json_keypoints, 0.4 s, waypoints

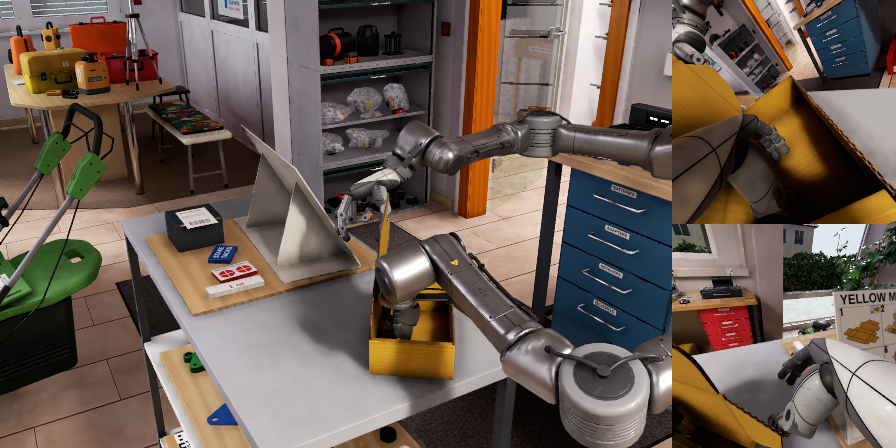R 777 -159 152, 0 55 -84, 100 -1 0, 50, tips 13 18 134, 25 84 136, 6 85 136, -11 43 71. L 685 28 18, 4 -1 -100, -8 100 -1, 54, tips 13 -16 134, 26 -86 135, 7 -86 135, -11 -43 72. Base. Camera 664 1046 692, 13 -91 -39, -99 -13 -2
{"right": {"points": [776.2, -224.3, 252.8, 741.5, -158.4, 152.3, 811.9, -159.0, 152.3], "thumb": [13.2, 17.9, 134.3], "index": [25.3, 84.5, 135.9], "middle": [6.4, 84.5, 135.5], "ring": [-10.8, 43.3, 71.2]}, "left": {"points": [681.0, 28.5, 138.3, 682.5, 64.4, 17.9, 688.4, -9.4, 18.8], "thumb": [12.9, -16.0, 133.6], "index": [25.7, -86.2, 135.1], "middle": [6.5, -86.1, 135.2], "ring": [-10.9, -43.2, 71.7]}, "base": [0.0, 0.0, 0.000]}

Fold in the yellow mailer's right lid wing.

{"right": {"points": [727.7, -210.7, 240.4, 693.2, -130.1, 151.2, 763.3, -130.9, 151.0], "thumb": [12.8, 17.4, 134.3], "index": [25.3, 83.5, 135.3], "middle": [6.4, 83.5, 135.5], "ring": [-10.8, 43.3, 70.5]}, "left": {"points": [681.3, 30.3, 125.7, 682.8, 64.7, 5.1, 688.3, -8.6, 6.6], "thumb": [12.9, -16.3, 134.4], "index": [25.6, -86.0, 135.0], "middle": [6.5, -86.2, 135.2], "ring": [-10.1, -43.2, 71.3]}, "base": [0.1, 0.0, 0.000]}
